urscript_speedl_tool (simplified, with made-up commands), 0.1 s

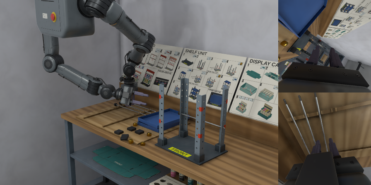R -64 696 2111, 0 100 0, -73 0 -68, 30. L 26 588 1844, 95 14 -27, 23 -91 34, 34. Base. Camera 754, 0 28 96, 100 1 0

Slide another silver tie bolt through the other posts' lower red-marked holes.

right: speedl(in_tool([0.001, 0.002, 0.060, 0.10, -0.06, -0.10]), a=5)
right: rq_move(174)
left: speedl(in_tool([0.000, 0.000, 0.000, 0.00, 0.00, 0.00]), a=5)
left: rq_move(162)
set_base([0.000, 0.000, 0.00])
